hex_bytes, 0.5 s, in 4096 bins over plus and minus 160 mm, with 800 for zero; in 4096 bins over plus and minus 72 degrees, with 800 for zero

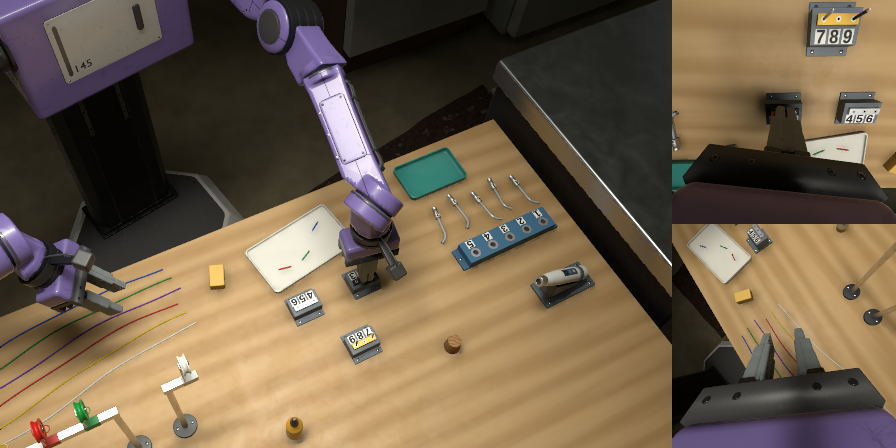R -306 1057 489, 57 82 2, 4 0 -100, 30. L 112 1146 592, 2 100 -7, -96 0 -28, 2. Camera 1199, 4 86 52, 100 -5 0

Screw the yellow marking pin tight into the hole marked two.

800800800800800800AD0806810801846804413EDE
